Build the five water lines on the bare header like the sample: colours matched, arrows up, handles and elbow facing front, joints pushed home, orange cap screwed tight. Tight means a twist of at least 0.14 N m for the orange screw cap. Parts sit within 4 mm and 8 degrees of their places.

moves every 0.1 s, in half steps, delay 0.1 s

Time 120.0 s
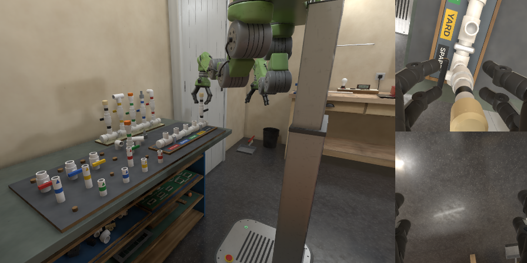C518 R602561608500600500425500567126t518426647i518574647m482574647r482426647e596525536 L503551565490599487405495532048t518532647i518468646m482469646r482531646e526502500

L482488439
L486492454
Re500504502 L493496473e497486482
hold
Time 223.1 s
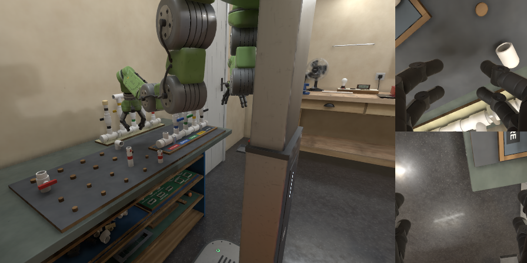C518 R555556567500600500425500567126t518426647i518574647m482574647r482426647e549520495 L415571497496599513409502458042t518530647i518471646m482471646r482528647e464521427

L408524488485430491500
L416520488495442495500
L435514490500460500500
L463508493503478503500
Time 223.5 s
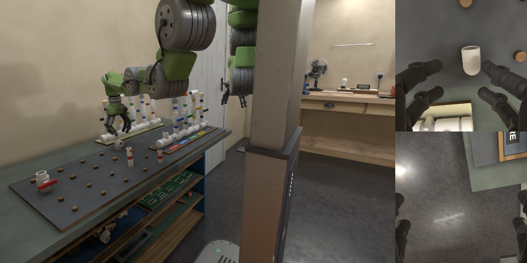C518 R555556567500600500425500567126t518426647i518574647m482574647r482426647e549520494 L399576495501600499436500423043t518530647i518471646m482471646r482530647e448508438

hold
hold
L501498498
L501502498
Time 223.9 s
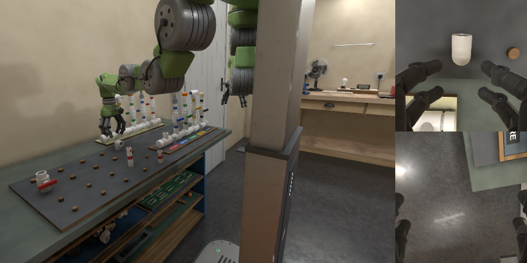C518 R555556567500600500425500567126t518426647i518574647m482574647r482426647e549520494 L392577494500600500447500415043t518530647i518471646m482471647r482530647e445507438

L500522498
L501544498500502500500
L501554496
L501546498500500500500
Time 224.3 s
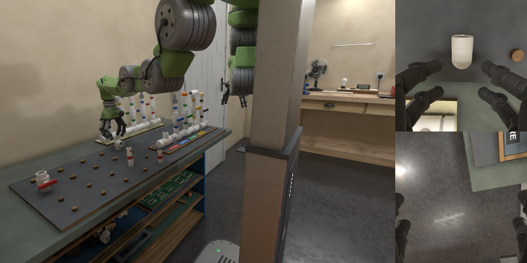C518 R555556567500600500425500567126t518426647i518574647m482574647r482426647e549520494 L392582494500600500446500416043t518530647i518471646m482471647r482530647e445508438

L501528498
hold
hold
hold
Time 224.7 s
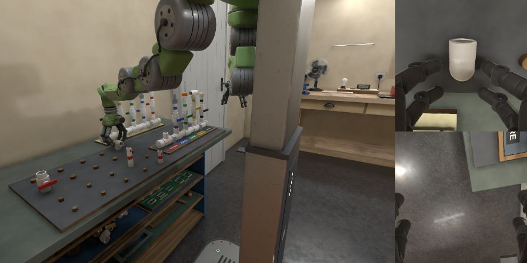C518 R555556567500600500425500567126t518426647i518574647m482574647r482426647e549520494 L392589495500600500446500416043t518530647i518471646m482471647r482530647e444509439

L501498496
hold
L499498494
hold
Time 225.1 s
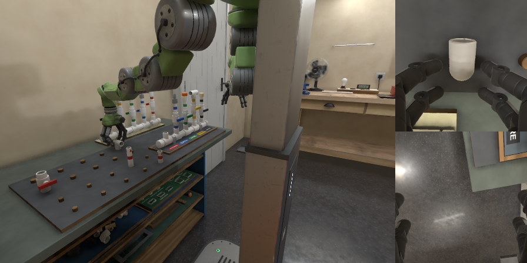C518 R555556567500600500425500567126t518426647i518574647m482574647r482426647e549520494 L392589494500600500446500416043t518530647i518471646m482471647r482530647e444510439

hold
hold
Lt500494500i500505500m500505500r500494500
Lt500488500i500511500m500511500r500489500
L503498497t500487500i500512500m500512500r500488500
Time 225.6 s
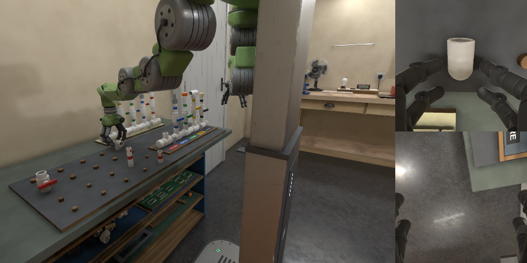C518 R555556567500600500425500567126t518426647i518574647m482574647r482426647e549520494 L392589494500600500446500416037t518526647i518473647m482473647r482527647e444510439

Lt500496499i500505499m500505499r500495499
Lt500486494i500521492m500519492r500480492
L501500498t500474486i500537480m500534481r500466481
Lt500467481i500545471m500539474r500461474
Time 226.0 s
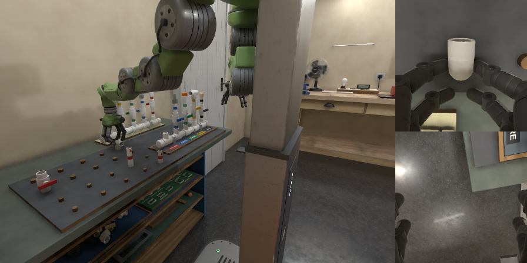C518 R555556567500600500425500567126t518426647i518574647m482574647r482426647e549520494 L392589494500600500446500416023t518519646i518480646m482491642r482509642e444510439

L501498498i500545471m500528481r500472481
Lt500467482i500547470m500529481r500471481
hold
Lr500471480
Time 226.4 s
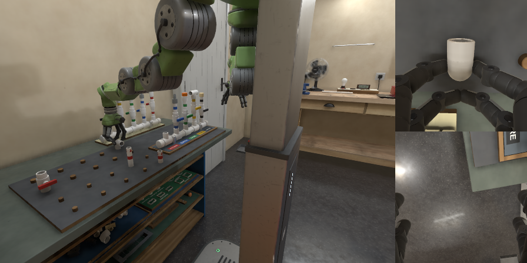C518 R555556567500600500425500567126t518426647i518574647m482574647r482426647e549520494 L392589494500600500446500416021t518517645i518480646m482495640r482505641e444510439

L501496496
L501484496t500469484i500546472m500527482r500472481
L505472495
L522466488t500470485i500545473r500473482
L542468479t500471485i500544474m500526484r500474483e538530472
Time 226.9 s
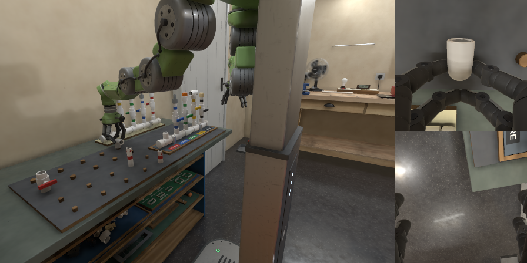C518 R555556567500600500425500567126t518426647i518574647m482574647r482426647e549520494 L392586494500600500447500415021t518517645i518480646m482495641r482505641e445509439

L565472465
L584474456i500543475m500525484r500475484
L593480451t500472486m500524485
L595480453i500542476r500476485
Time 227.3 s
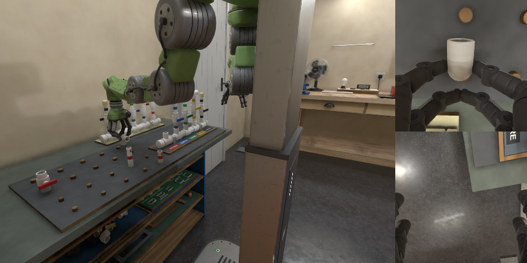C518 R555556567500600500425500567126t518426647i518574647m482574647r482426647e549520494 L404580488499600501447500415022t518517645i518480646m482495641r482505641e456517430

L595482453t500473486m500523485
L593482453
L593484453
L593482453
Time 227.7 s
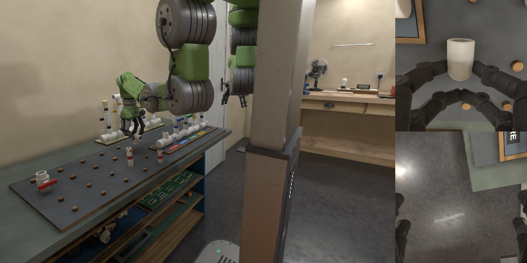C518 R555556567500600500425500567126t518426647i518574647m482574647r482426647e549520495 L424576479499600501446500416022t518517645i518480646m482495641r482505641e471522417

L593482453e554512445
L593482453e550520446
Re500500500 L589484454e544526447
L584484456
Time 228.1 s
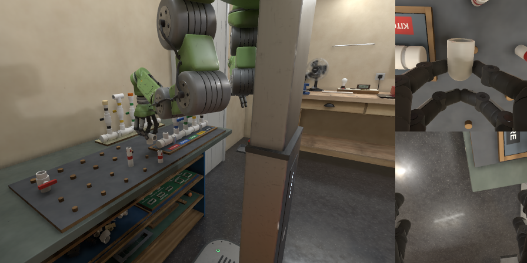C518 R555556567500600500425500567126t518426647i518574647m482574647r482426647e549520495 L443572470499600501446500416022t518517645i518480646m482495641r482505641e483525405

L571486463
L555490472
L531494484t500473487i500541476m500522486r500477485
hold
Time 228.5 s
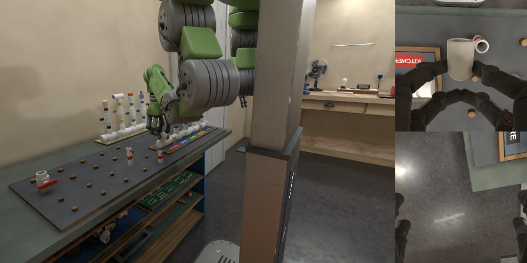C518 R555556567500600500425500567126t518426647i518574647m482574647r482426647e549520495 L457569463499600501447500415022t518517645i518480646m482495641r482505641e490526395

L501500498
hold
L499500494t500470484i500545472m500526482r500473482
L488502478500498500500t500468483i500547469m500529480r500471480
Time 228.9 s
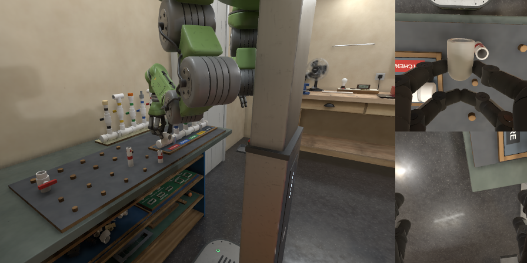C518 R555556567500600500425500567126t518426647i518574647m482574647r482426647e549520495 L459569462500600500446500416022t518517646i518480646m482495641r482505641e491525394

L478508462t500468482i500548468m500529479r500470479
L477518458500498500500
L481522466
L489520480
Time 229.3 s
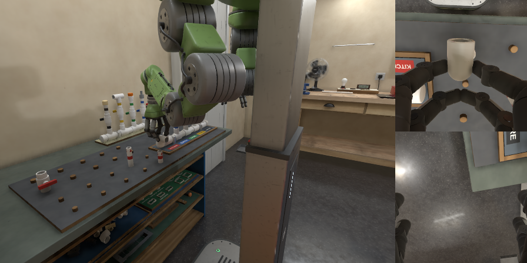C518 R555556567500600500425500567126t518426647i518574647m482574647r482426647e549520495 L455571457500600500447500415021t518517646i518480646m482495641r482505641e492526391

L496518493
L501516498
L502514500
L501514498
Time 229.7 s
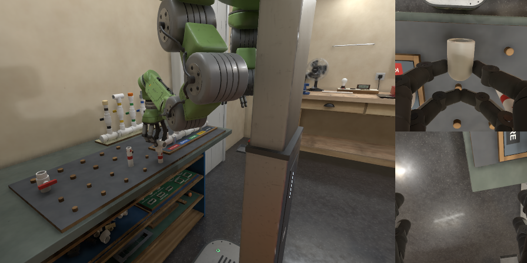C518 R555556567500600500425500567126t518426647i518574647m482574647r482426647e549520495 L454575455500600500448500415021t518517646i518480646m482495641r482505641e492529390

L501518496
hold
Lt500467482i500546471
Li500545473
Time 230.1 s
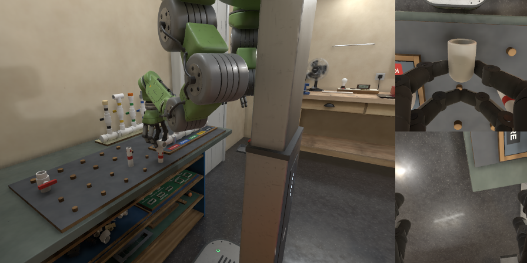C518 R555556567500600500425500567126t518426647i518574647m482574647r482426647e549520495 L454576455500600500448500415021t518518646i518482644m482495641r482505641e492529390

hold
L501510498
L507488504
L514464515
L521462532t500468483i500543474m500527482r500473481
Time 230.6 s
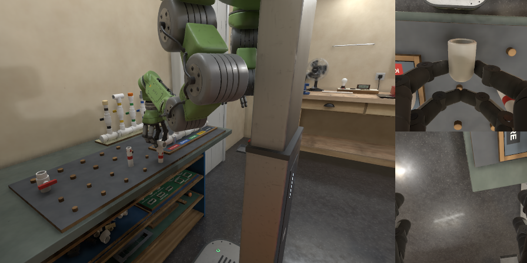C518 R555556567500600500425500567126t518426647i518574647m482574647r482426647e549520495 L454575455501600500448500415021t518518646i518481645m482495641r482505641e492529390

L527476541t500470485i500541477m500524484r500475484
L520492528
R501498498 L509496510
hold
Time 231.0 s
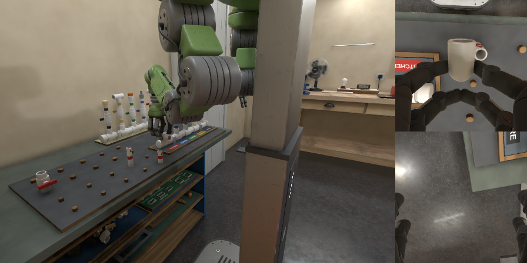C518 R555556567500600500425500567126t518426647i518574647m482574647r482426647e549520495 L458570462500600500448500415021t518518646i518481645m482495641r482505641e491525394

hold
L488502478e503510489
L478504462502502500500
L477512458
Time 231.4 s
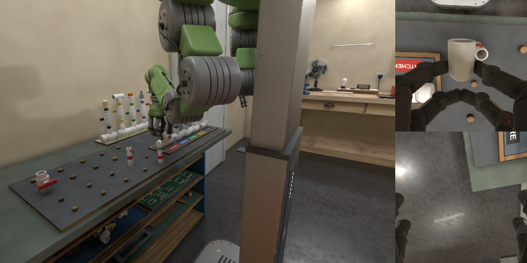C518 R555556567500600500425500567126t518426647i518574647m482574647r482426647e549520495 L458570461500600500448500415022t518518646i518481645m482495641r482505641e491526394

L481518468500502502500
L491520482
L498518492
L500516498
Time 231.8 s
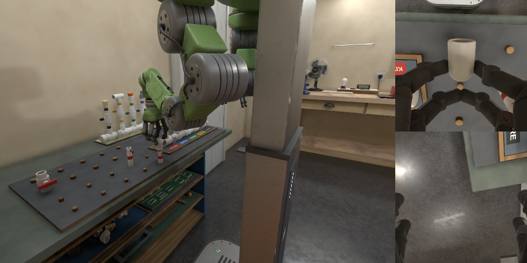C518 R555555567500600500425500567126t518426647i518574647m482574647r482426647e549520495 L454574455500600501446500416022t518518646i518481645m482495641r482505641e492529390

L500514498
L501512498
L501512498
L500508498
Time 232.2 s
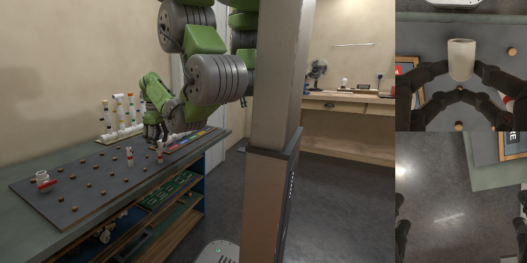C518 R555556567500600500425500567126t518426647i518574647m482574647r482426647e549520495 L454577455499600500446500416022t518518646i518481645m482495641r482505641e492530389

hold
hold
hold
hold
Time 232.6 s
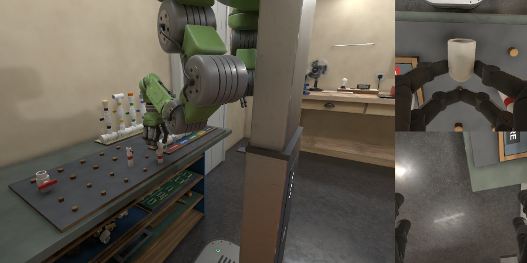C518 R555556567500600500425500567126t518426647i518574647m482574647r482426647e549520495 L454578455499600500447500415022t518518646i518481645m482495641r482505641e492531389

hold
L502500500
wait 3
L501506496
L501514496
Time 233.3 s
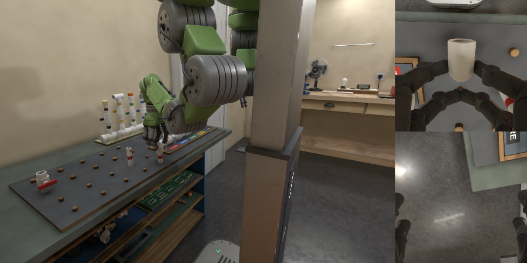C518 R555556567500600500425500567126t518426647i518574647m482574647r482426647e549520495 L454578455499600500447500416022t518518646i518481645m482495641r482505641e492531389

L501516498
L500512498
L501516496t500467482i500544473m500528481r500472480
L501522496t500466481i500546472m500529479r500470479
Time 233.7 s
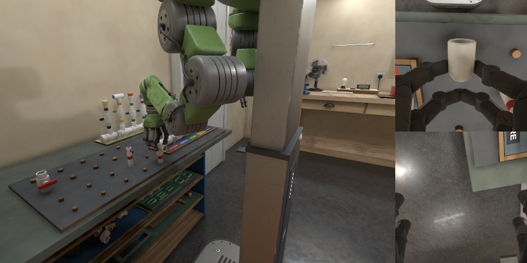C518 R555555567500600500425500567126t518426647i518574647m482574647r482426647e549520495 L454580455499600501446500416021t518518646i518481645m482495641r482505641e493532389

L501526496
L501530496t500466481i500546472
L502532493
L502536493
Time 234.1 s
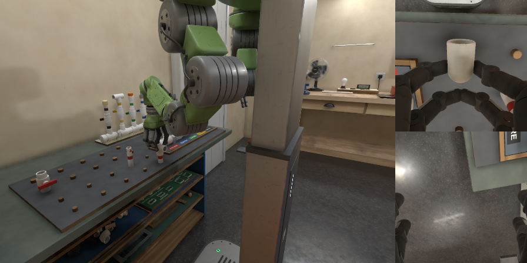C518 R555555566500600500425500567126t518426647i518574647m482574647r482426647e549520495 L454581455499600501446500416021t519517645i518481645m482495641r482505641e492532389

hold
Le501534498
hold
hold
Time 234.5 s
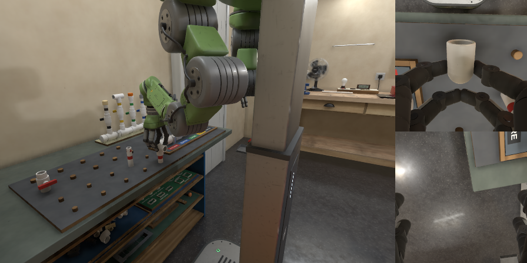C518 R556555566500600501425500567126t518426647i518574647m482574647r482426647e549520495 L454581455500600501446501416020t519517645i518481644m482495641r482505641e492533389

Le503524495
hold
hold
L501516496
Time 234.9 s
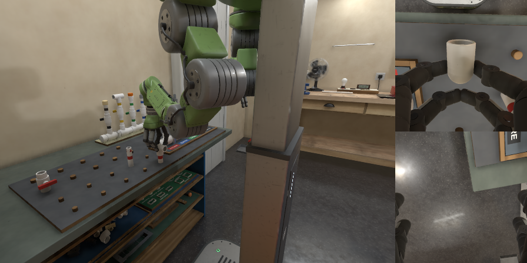C518 R556555566500600501425500567126t518426647i518574647m482574647r482426647e549520495 L454581455500600501446501416020t519517645i518481644m482495641r482505641e492534390

L500498498
L498486499
L497474495
L485464481t500471485i500540478m500523485r500476485
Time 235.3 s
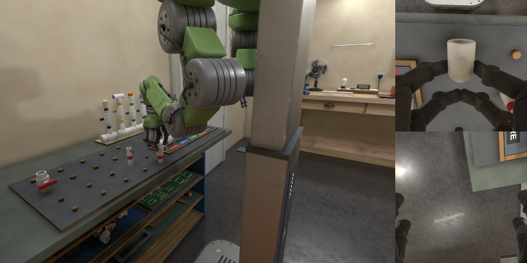C518 R555556567500600500425500567126t518426647i518574647m482574647r482426647e549520495 L454580455500600500447500416021t519518645i518481645m482495641r482505641e492533390

L469466460t500477490i500533485m500516491r500484491
L448472441t500483494i500524491m500508497r500492497
L434478428t500483494r500492496
L428480421t500479491i500529487m500513493r500487493
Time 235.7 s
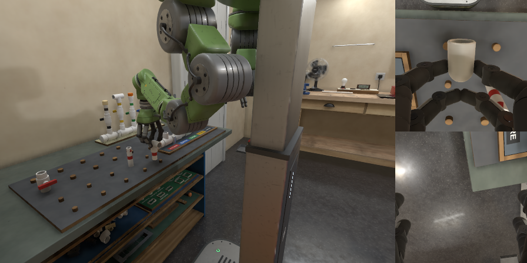C518 R555555567500600500425500567126t518426647i518574647m482574647r482426647e549520495 L448573448499600501446500416022t519518646i518480646m482495642r482505642e493530388

L425480418t500476489i500534484m500518490r500482490
L426482420t500472486i500538480m500522486r500478486
L422482421t500469484i500541476m500525483r500474483
L418482428t500467481i500545472m500528480r500471479
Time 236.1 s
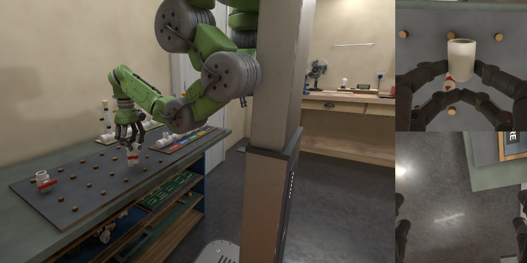C518 R555555567500600500425500567126t518426647i518574647m482574647r482426647e549520495 L433569432500600501446501416022t519518646i518481646m482495642r482505642e492529388

L411482436t500466480i500546470m500530478r500470478
L404480446
L398480458
L504500499500502500500
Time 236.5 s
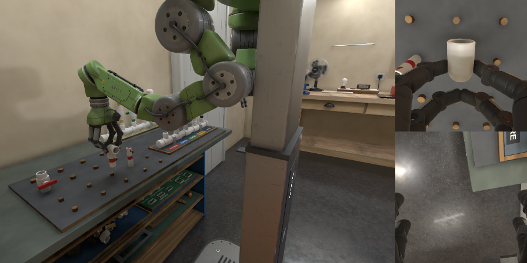C518 R555555567500600500425500567126t518426647i518574647m482574647r482426647e549520495 L417566420500600501446501416021t519517646i518480646m482495641r482505641e484527390

L504500499500502500500
hold
hold
hold
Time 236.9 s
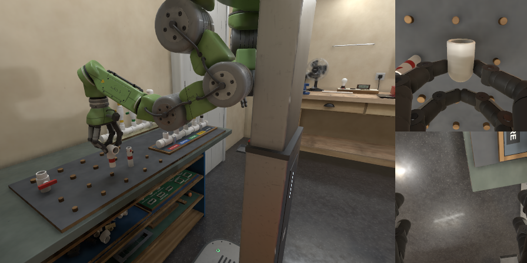C518 R555555567500600500425500567126t518426647i518574647m482574647r482426647e549520495 L418566420500600501446501416021t519517646i518480646m482495641r482505641e484528390

R500508498 L480488495t499469483i500543474m500526482r500473482
R501518498e500506500 L458478490t499475488i500536481m500519489r500480488e460492512
R501522498 L432476486t500481492i500528488m500511494r500488494e439492518
R501522498e500506498 L417482482t500484493i500524490m500508496r500492496e426488517
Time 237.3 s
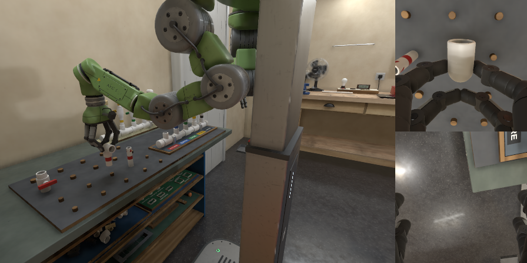C518 R555557567500600500425500567126t518426647i518574647m482574647r482426647e549521494 L413564419500600501446501416021t518518646i518480646m482495641r482505641e481527392

R500522498 L406484481t500482493i500527489m500510495r500489495
R500522498 L402484480500498502500t500478490i500531485m500515492r500485491
R501514496 L404486479t500474488i500536482m500520489r500480488e420470510
Re500520502 L406484481t500471485i500539478m500523485r500476485e425458507
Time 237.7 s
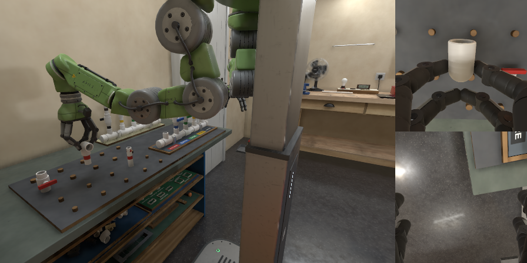C518 R555562567500600500425500567126t518426647i518574647m482574647r482426647e549523494 L395561416501600501446501416022t518518646i518480646m482494642r482505642e464523395

L411484482499500504500t500468483i500543474m500527482r500473482
R502502500 L417488482t500466480i500546470m500530478r500470478
L428488485t500466480
L446492489
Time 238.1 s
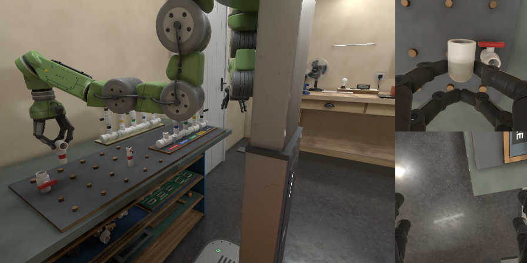C518 R555563567500600501425500567126t518426647i518574647m482574647r482426647e549526494 L376558412501600500446501416021t518518646i518481646m482495641r482505641e448516396

L471494493
hold
Lt500469483i500544473m500527482r500473481
Lt500474487i500537480m500520488r500480487
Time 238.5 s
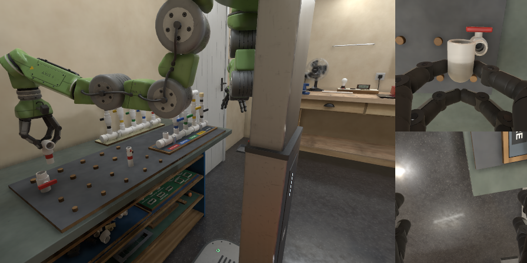C518 R555563567500600500425500567126t518426647i518574647m482574647r482426647e549526494 L368558411501600500446501416021t518517646i518480646m482495641r482505641e442514396

Lt500481492i500529487m500512494r500488494
Lt500484493i500525490m500508496r500492496
L500500500
R500500500 L502500501t500483493
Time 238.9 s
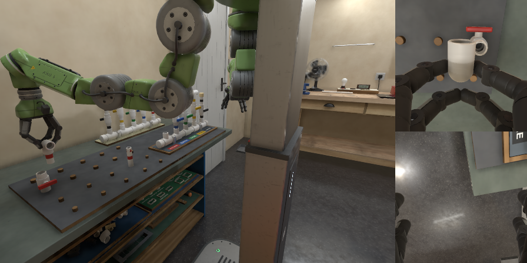C518 R555563567500600500425500567126t518426647i518574647m482574647r482426647e549526494 L368558411500600500446500416022t518518646i518480646m482495642r482506642e442514396

L502500500
hold
hold
hold
L491500480500498500500
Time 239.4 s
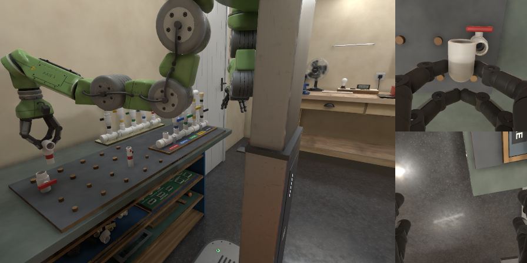C518 R555563567500600500425500567126t518426647i518574647m482574647r482426647e549526494 L368558411500600500446500416022t518519646i518480646m482494642r482506642e442514396

L480502462
L479510458
R501498498 L483518465
L491518480
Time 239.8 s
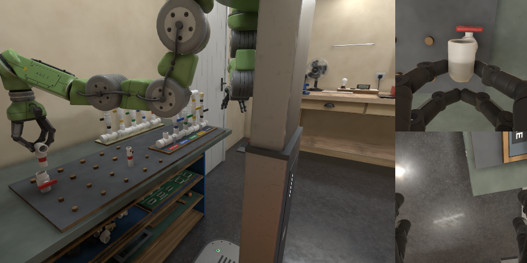C518 R555563567500600500425500567126t518426647i518574647m482574647r482426647e549526494 L365559406500600500447500415022t518519646i518480646m482494642r482506642e439514394

L498516492
L504514499
L504514501
L502512500
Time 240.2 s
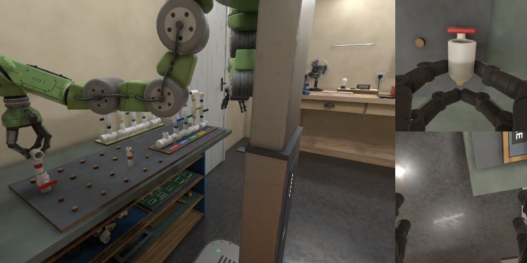C518 R555563567500600500425500567126t518426647i518574647m482574647r482426647e549526494 L364563403500600500447500415022t518519646i518480646m482494642r482506642e439516393

L501512498
L501508498
hold
hold
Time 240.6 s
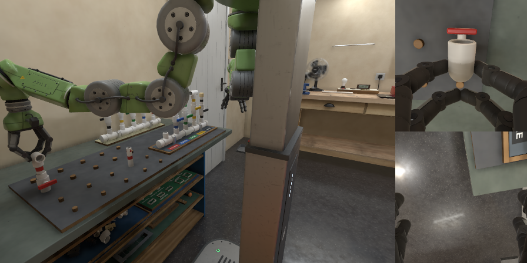C518 R555563567500600500425500567126t518426647i518574647m482574647r482426647e549526494 L364565403500600500447500415022t518519646i518480646m482494642r482506642e439518393

hold
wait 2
L501496498
hold
Li499524490
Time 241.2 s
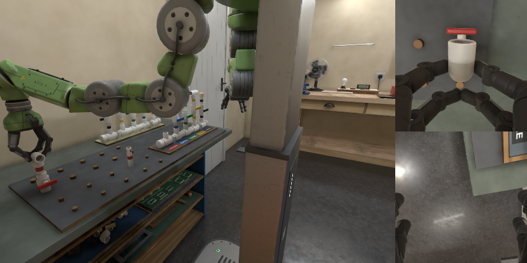C518 R555563567500600500425500567126t518426647i518574647m482574647r482426647e549526494 L364565403500600500447500415022t518519646i518480646m482494642r482506642e439518393

L502498500
Li499524490
L502500500i499524490
L502506500i499524490
L502512500i499524490
